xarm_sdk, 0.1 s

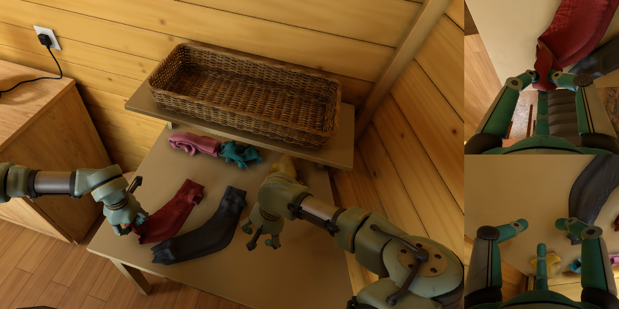R 504 -286 129, 5 0 -100, 79 61 4, 50, tips 0 -33 146, 29 16 147, -28 16 146. L 472 103 75, 1 -1 -100, 34 -94 1, 7, tips 0 16 145, 6 -1 147, -12 -3 146. Base. Camera 178 -199 874, 61 5 -79, 17 -98 7
right.set_servo_cartesian([504.0, -285.6, 129.0, 177.9, 1.9, 127.7])
right.set_gripper_position(299)
right.move_thumb(0.0, -33.2, 146.5)
right.move_index(29.1, 16.3, 146.8)
right.move_middle(-28.2, 16.2, 146.4)
left.set_servo_cartesian([471.8, 103.4, 74.9, 179.4, -0.2, 19.7])
left.set_gripper_position(41)
left.move_thumb(0.0, 16.0, 144.7)
left.move_index(6.2, -1.1, 146.9)
left.move_middle(-11.5, -3.4, 146.4)
base.move(0.0, 0.0, 0.0)

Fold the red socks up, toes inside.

right.set_servo_cartesian([504.0, -285.7, 129.0, 177.9, 1.9, 127.7])
right.set_gripper_position(297)
right.move_thumb(0.0, -33.8, 146.3)
right.move_index(29.0, 16.1, 146.8)
right.move_middle(-28.1, 16.1, 146.5)
left.set_servo_cartesian([474.7, 96.7, 78.9, 179.9, -0.1, 20.5])
left.set_gripper_position(252)
left.move_thumb(0.0, -14.2, 124.2)
left.move_index(-34.8, 20.7, 102.2)
left.move_middle(28.3, 16.4, 106.6)
base.move(0.0, 0.1, 0.0)
